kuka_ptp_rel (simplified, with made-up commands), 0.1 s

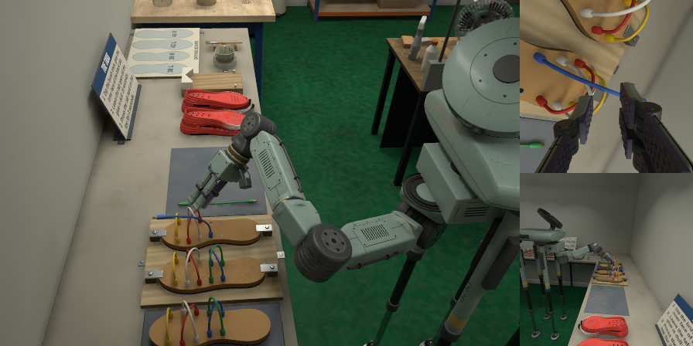R joints -35 106 73 110 -69 -104 -13, 778 -113 168, 62 24 -75, 61 46 65, 26. Torso joints 603. Base. Camera 736 752 1027, -9 -74 -66, -99 10 3

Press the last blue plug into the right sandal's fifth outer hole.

PTP_REL {A1 0.52, A2 0.26, A3 -0.13, A4 -2.76, A5 -0.94, A6 0.59, A7 -7.80}
